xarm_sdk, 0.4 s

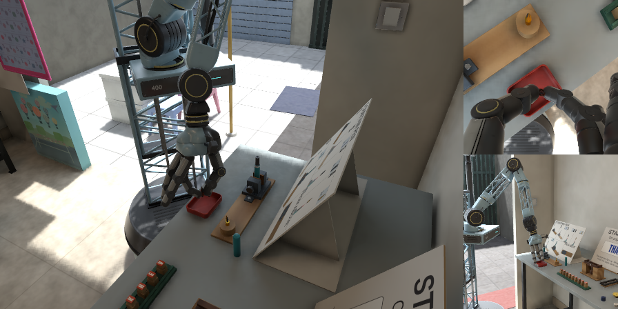R 586 -29 64, 31 -10 -95, 6 -99 12, 3, tips 0 -14 175, 30 108 170, 0 13 177, -30 95 177. Camera 1247 -182 638, -77 28 -57, 36 93 -2
arm.set_servo_cartesian([585.6, -29.3, 64.1, 172.7, -17.6, 5.6])
arm.set_gripper_position(17)
arm.move_thumb(0.0, -13.8, 174.8)
arm.move_index(30.3, 108.0, 170.3)
arm.move_middle(0.0, 12.6, 177.2)
arm.move_ring(-30.3, 94.9, 176.5)

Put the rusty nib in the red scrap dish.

arm.set_servo_cartesian([585.5, -29.1, 58.0, 172.6, -17.8, 5.7])
arm.set_gripper_position(0)
arm.move_thumb(0.0, 13.2, 160.4)
arm.move_index(30.3, 108.2, 170.5)
arm.move_middle(0.0, -27.6, 152.3)
arm.move_ring(-30.3, 94.8, 176.6)
